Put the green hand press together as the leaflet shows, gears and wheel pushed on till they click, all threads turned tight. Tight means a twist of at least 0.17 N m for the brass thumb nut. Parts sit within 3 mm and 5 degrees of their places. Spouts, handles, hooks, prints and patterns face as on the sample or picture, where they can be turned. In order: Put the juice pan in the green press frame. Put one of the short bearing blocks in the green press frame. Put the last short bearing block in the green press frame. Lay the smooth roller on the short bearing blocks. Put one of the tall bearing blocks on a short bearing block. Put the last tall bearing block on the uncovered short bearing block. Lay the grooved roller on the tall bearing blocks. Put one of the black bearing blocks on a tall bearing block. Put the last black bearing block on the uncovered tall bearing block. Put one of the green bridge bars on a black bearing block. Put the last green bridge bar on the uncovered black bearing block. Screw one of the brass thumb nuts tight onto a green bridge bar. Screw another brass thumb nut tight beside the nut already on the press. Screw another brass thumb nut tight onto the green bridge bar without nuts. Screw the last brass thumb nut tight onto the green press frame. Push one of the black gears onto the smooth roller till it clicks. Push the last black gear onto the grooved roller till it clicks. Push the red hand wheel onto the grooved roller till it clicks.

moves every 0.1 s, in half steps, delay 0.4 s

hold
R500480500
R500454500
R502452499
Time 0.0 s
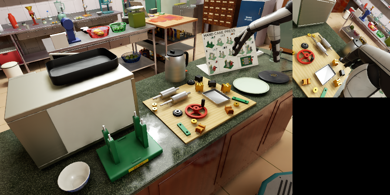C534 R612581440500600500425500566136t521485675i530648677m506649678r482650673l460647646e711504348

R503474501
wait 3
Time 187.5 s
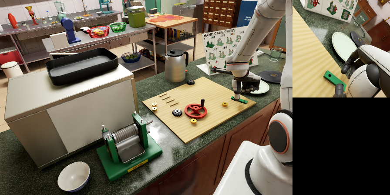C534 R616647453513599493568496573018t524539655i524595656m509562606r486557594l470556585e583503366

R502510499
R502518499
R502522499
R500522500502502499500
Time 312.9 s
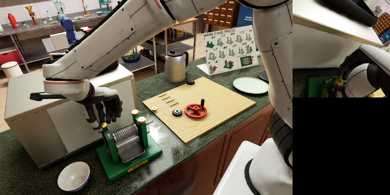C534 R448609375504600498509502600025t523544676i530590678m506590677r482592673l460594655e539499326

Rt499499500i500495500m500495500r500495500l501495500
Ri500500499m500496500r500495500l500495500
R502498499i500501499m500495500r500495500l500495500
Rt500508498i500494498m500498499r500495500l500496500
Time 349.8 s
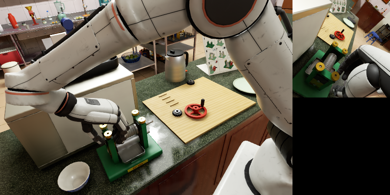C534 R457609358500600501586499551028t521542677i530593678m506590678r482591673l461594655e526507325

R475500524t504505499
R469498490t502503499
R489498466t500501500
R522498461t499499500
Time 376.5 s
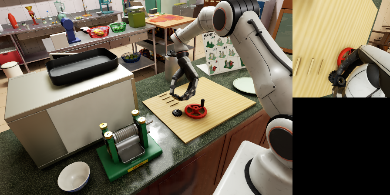C534 R527632445442563448581553475036t522539676i530595678m505596679r482589673l461592655e560530390

R444514384457524519500
R441524390461522517500
R444536405468516514500
R451542427480510509500
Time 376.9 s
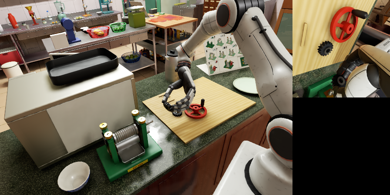C534 R514629420424535446564551443036t522539676i530595678m505596679r482589673l461592655e562527389

R464538454489506505500
R478528474
R492514488
R499504496
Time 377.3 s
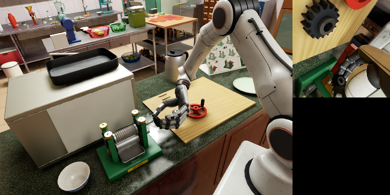C534 R500635398413511452548540422036t522539676i530595678m505596679r482589673l461592655e558530390

hold
hold
hold
R496498498
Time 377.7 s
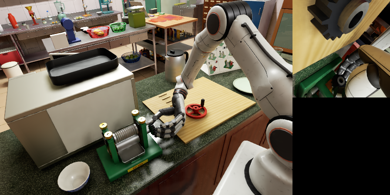C534 R496639395412510453547539421036t522539676i530595678m505596679r482589673l461592655e556532391

R492500496499500498500
R491500494
R490498492
R491498494
R493498493
R493498493
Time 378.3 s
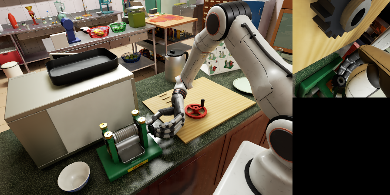C534 R496639395412510453547539421036t522539676i530595678m505596679r482589673l461592655e556532391

R493498493
R491498494
R490498492
R492496491
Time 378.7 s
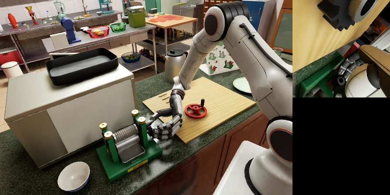C534 R493639394412510453547538420036t522539676i530595678m505596679r482589673l461592655e554532390

R493496493
R493498493t501535488i499478493m501484494
R491498494
R490498492
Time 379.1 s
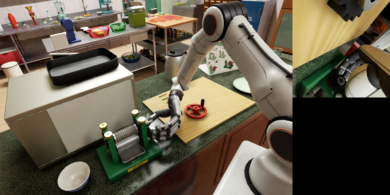C534 R491640393412510453547538421036t522539676i530595678m505596679r482589673l461592655e553532390

R489498491
R489496491
R486496490
R486498490500502500500
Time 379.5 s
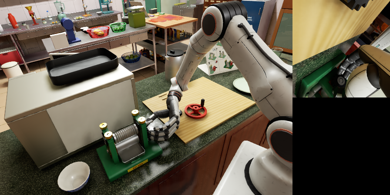C534 R490639392412510453547538421036t521538676i531595678m505596678r482589673l461592655e552532389

Rt504537487i498480494m501487496
hold
hold
R493498493
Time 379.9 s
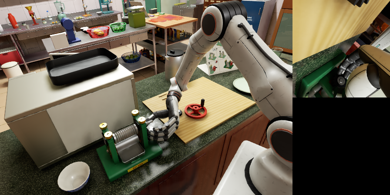C534 R489639391412511453547538421036t522538676i531595678m505596678r482589673l461592655e552532389

R498498497
R502498499
R506498501
R506498501
R506498501
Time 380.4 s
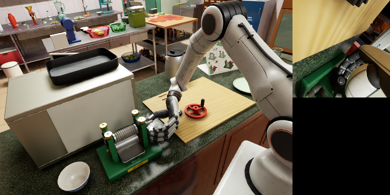C534 R489639391412511453547538421036t522538676i531595678m505596678r482589673l461592655e552531389

R506498501
hold
hold
hold
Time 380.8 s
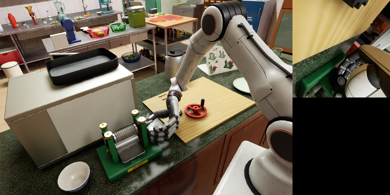C534 R489639392412511453547538420036t522539676i531595678m505596678r482589673l461592655e552532389

Rt502528492i498484496m501489497
R502498499t501510498i499495499m500496499
Rt500499500i500501500m500501500r500501500l500501500
R503498501t500499500m500501500r500502500l500502500
Rt500499500i500501500m500502500r500503500l500503500
R504498499t500498500i500501500m500502500r500503500l500503500
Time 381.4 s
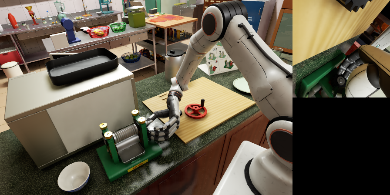C534 R490639392412511453547538420036t522538676i531596678m505597678r482589673l461592655e552532389

Rt500494500i500505500m500505500r500507500l500507500
Rt500493500i499508499m501506499r500513500l500512500
Ri499505500m501503499r500510500
Rt499498500i499501500
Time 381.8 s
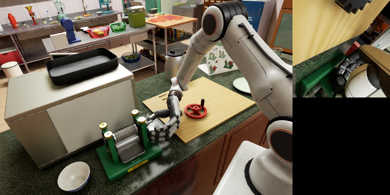C534 R490639392412511454547538420042t522536676i531598678m505600679r482592673l461595655e553532389

R503498501t499497500i500501500m500501500r500503500l500504500
R514498507t500496500i500503500m500503500r500504500l500504500
R530498516502500499500t500497500
R548496533504504488500
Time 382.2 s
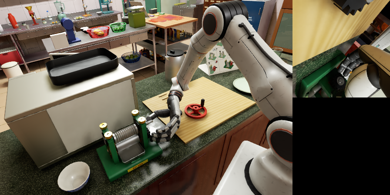C534 R491639392412511454547538420054t522530676i530605678m506605678r482604673l461606655e553532389

R557492546508506473500
R551486548512510461500
R542486544513512455500
R535486541513512451500
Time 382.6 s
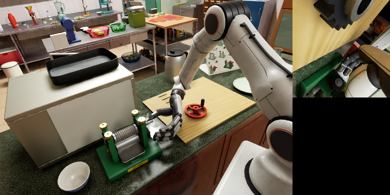C534 R495639395412512454547538420060t521526676i530607678m506607678r482608673l461610655e555532390

R532486544514512449500
R528486542514512449500
R527488540514512449500
R527490540514512449500
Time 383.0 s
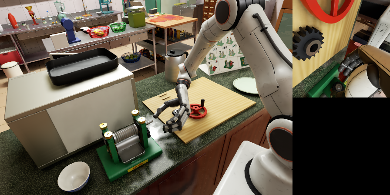C534 R506639406417541463551530419060t521526676i530607678m506607678r482608673l461610655e560524386

R527490540514512449500
R527490540514512452500
R525492541514512452500
R522496540514512449500
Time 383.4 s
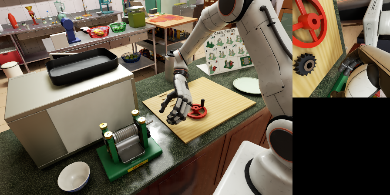C534 R514638416436573476552518417060t521526676i530607678m506607678r482608673l461610655e559517380

R521498539514512449500
R522502536513512455500
R518504531513510462500
R513510520508506473500
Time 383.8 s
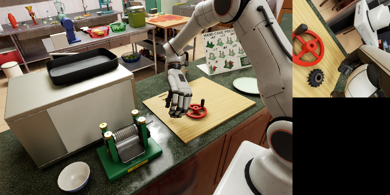C534 R521637426465593489549508413060t521526676i530607678m506607678r482608673l461610655e556517378

R506512508504504485500
R504508502
hold
hold
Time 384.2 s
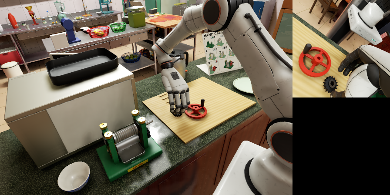C534 R527638434495600499544502410060t521526676i530607678m506607678r482608673l461610655e550522381

hold
R502504499
R502510499
R501518497500502500500
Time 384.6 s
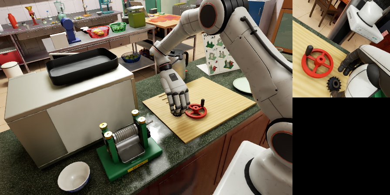C534 R527640435500600500542501409060t521526676i530607678m506607678r482608673l461610655e548524382

R501524497
R503524498
R502522499
R502516499
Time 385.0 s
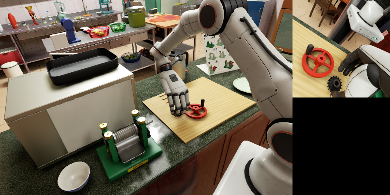C534 R527642435499600500542501409060t521526676i530607678m506607678r482608673l461610655e548525382

R501510497
hold
hold
R502498499
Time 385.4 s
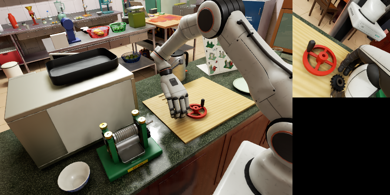C534 R528647435500600500542500409060t521526676i530607678m506607678r482608673l461610655e547527384

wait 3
R500500500t500505500i500495500m500495500r500494500l500496500
R500502500
Rt500505500i500495500m500495500r500494500l500496500
Rt500504500i500494500m500495500r500494500l500496500
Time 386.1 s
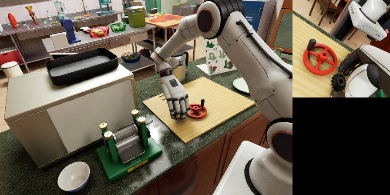C534 R528648435499600500542501409060t521526676i530607678m506607678r482608673l461610655e547528384

Rt500503500i500494500m500495500r500494500l500496500
Rt500503500i500493499m500495500r500494500l500496500
R500502500t500503500i500492499m500495500r500494500l500495500
Rt500504500i500493499m500495500r500494500l500495500
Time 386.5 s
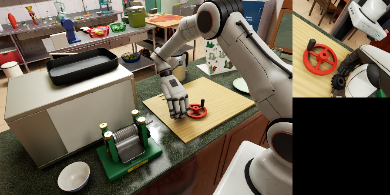C534 R528648435500600500542500409051t522531676i530606678m506602678r482601673l461606655e547528384

Rt500499500i500495500m500501500r500494500l500495500
Ri500496500r500494500l500495500
Ri500496500r500494500l500495500
Rt500501500i499500500m500499500r500502500l500498500
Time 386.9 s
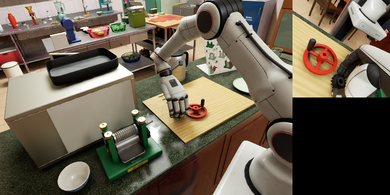C534 R528648435500600500542500409042t522534677i530599678m506596678r482593673l461600655e547528384

Rt501515497i499493498m500495498r500505500
Rt502530492i499486496m500491497
Rt503539487i499480494m500489496
Rt503536488i499479494
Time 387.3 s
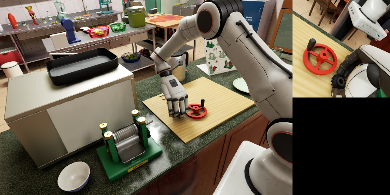C534 R528648435500600500542500409042t522533677i530595678m506597678r482585673l461594655e547528384

R502498499i499478493m501487496r500499500l500499500
R502484499
R499468496501500504500
R494458484493496519500
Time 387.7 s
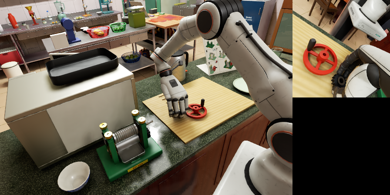C534 R528648435500600500542500409036t522539676i530595678m505597678r482591673l461594655e547528384

R490458471486494536500
R485466464481492547500
R484476462480492549500
R482482462479492551500
